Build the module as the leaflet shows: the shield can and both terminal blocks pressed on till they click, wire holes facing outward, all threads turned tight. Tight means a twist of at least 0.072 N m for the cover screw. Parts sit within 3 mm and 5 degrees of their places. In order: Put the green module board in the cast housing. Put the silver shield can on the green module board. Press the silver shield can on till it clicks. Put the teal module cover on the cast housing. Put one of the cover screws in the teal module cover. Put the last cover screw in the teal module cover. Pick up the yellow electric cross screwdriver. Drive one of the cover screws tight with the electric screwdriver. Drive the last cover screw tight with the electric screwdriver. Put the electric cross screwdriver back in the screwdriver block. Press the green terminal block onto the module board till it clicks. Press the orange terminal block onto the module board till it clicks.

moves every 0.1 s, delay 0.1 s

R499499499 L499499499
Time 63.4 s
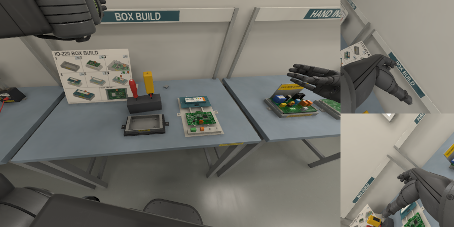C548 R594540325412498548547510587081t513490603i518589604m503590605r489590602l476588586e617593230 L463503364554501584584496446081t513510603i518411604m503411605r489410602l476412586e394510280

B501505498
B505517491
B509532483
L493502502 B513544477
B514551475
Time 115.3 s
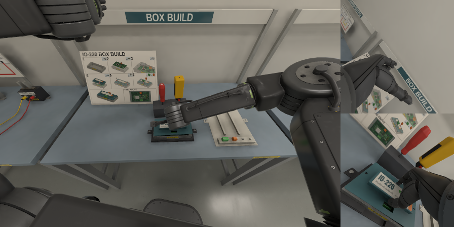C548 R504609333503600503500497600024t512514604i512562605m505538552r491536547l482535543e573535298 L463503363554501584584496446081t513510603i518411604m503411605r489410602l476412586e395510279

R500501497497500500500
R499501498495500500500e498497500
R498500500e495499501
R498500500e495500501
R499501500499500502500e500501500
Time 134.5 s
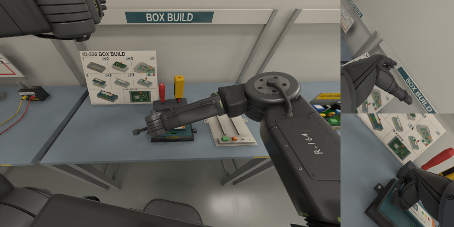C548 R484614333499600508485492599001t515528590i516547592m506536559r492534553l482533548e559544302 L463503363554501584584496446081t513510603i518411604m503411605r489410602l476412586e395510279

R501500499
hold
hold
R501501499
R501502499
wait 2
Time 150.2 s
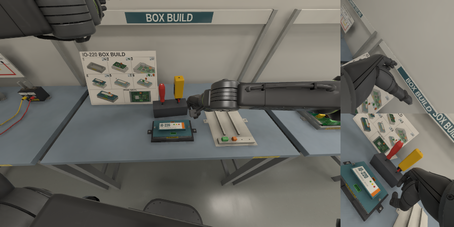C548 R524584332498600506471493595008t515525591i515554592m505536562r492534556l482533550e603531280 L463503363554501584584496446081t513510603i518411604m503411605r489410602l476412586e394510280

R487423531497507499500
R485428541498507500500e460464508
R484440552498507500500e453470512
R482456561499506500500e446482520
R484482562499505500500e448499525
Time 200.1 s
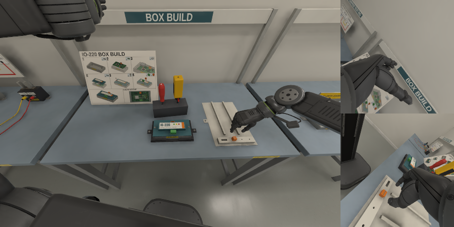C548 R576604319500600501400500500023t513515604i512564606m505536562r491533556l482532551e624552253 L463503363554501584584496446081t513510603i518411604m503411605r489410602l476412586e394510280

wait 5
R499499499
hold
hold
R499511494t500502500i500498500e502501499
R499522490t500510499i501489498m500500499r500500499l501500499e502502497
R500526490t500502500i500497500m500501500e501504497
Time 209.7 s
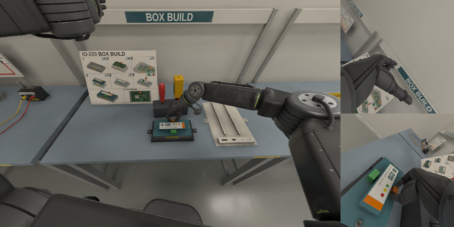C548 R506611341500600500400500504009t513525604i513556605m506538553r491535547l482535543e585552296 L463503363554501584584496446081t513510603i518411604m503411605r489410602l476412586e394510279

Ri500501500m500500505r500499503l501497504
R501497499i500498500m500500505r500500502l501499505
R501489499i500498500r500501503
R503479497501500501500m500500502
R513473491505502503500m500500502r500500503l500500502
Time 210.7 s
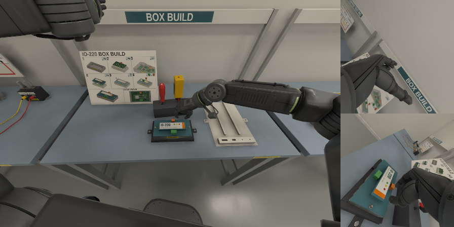C548 R518600337493598520401491511015t512520604i513559605m506536562r492534555l482533550e603545283 L463503363554501584584496446081t513510603i518411604m503411605r489410602l476412586e395510279

R560486517535513505500
R551491525528510501500
R539495526520507499500
R530497522513505498500
R518498514
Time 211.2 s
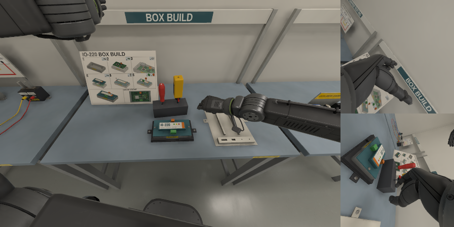C548 R542594344494578562405477521015t512520604i513559605m506536562r492534556l482533550e619547263 L463503364554501584584496446081t513510603i518411604m503411605r489410602l476412586e394510280

R509499507
hold
hold
hold
hold
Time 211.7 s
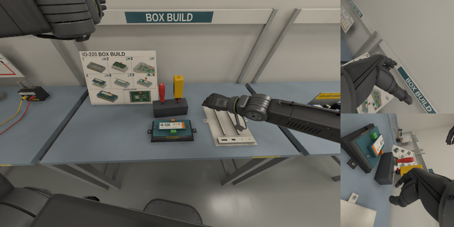C548 R547594348497574567405477522015t512520604i513559605m506536562r492534556l482533550e620548262 L463503363554501584584496446081t513510603i518411604m503411605r489410602l476412586e394510280

hold
hold
R498499498
hold
hold
R499500499
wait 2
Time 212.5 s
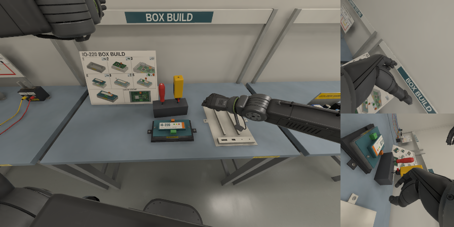C548 R547594348497575567405477522015t512520604i513559605m506536562r492534556l482533550e620548262 L463503363554501584584496446081t513510603i518411604m503411605r489410602l476412586e394510280

hold
hold
hold
hold
hold
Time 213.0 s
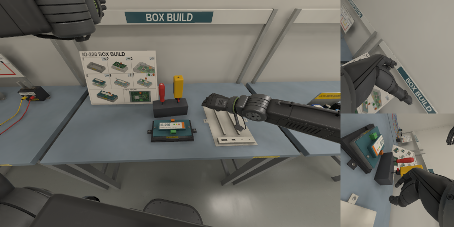C548 R547594348497574567405477522015t512520604i513559605m506536562r492534556l482533550e620548262 L463503363554501584584496446081t513510603i518411604m503411605r489410602l476412586e394510280

done
